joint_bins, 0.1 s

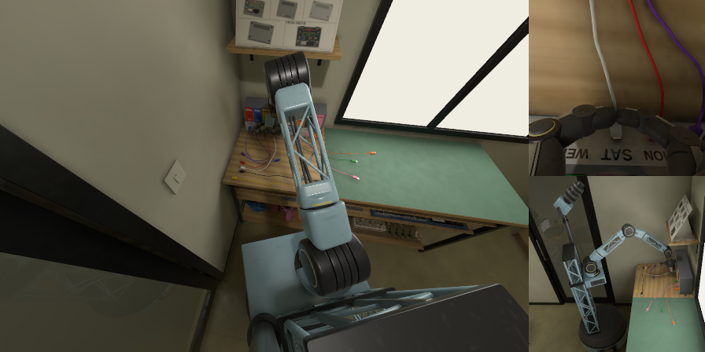R joints -5 55 -14 80 16 38 -85, 895 -61 821, 16 -3 -99, 34 94 3, 0, tips 0 -13 158, 30 126 155, 0 8 161, -30 125 157. Torso joints 486. Base. Camera 11 188 1627, 56 -12 -82, -21 -98 0

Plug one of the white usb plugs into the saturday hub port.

128 128 128 127 128 129 128 0 128 128 128 128 128 128 128 128 128 128 128 128 128 128 128 128
